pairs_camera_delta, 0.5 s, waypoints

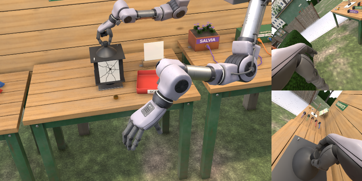R -173 -273 1734, 4 82 57, -100 -1 9, 21, tips 14 29 124, 22 66 125, 5 63 125, -11 41 61, -27 38 56. L 25 148 982, 4 82 57, 93 -24 27, 96, tips 15 12 123, 26 -105 124, 5 -106 125, -16 -106 122, -40 -102 103. Base. Camera 1026, -4 -82 -57

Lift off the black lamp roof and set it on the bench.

R: position x=-6 y=-41 z=-7 rotation rx=+0.0 ry=+0.7 rz=+0.4 grip=-15 thumb thumb_x=+4 thumb_y=+33 thumb_z=-14 index index_x=-1 index_y=-18 index_z=-6 middle middle_x=+0 middle_y=-17 middle_z=-8 ring ring_x=+0 ring_y=+1 ring_z=-4 little little_x=+0 little_y=+1 little_z=-3 | L: position x=+0 y=+0 z=+0 | base forward=+0 left=+0 turn_left=+0.0
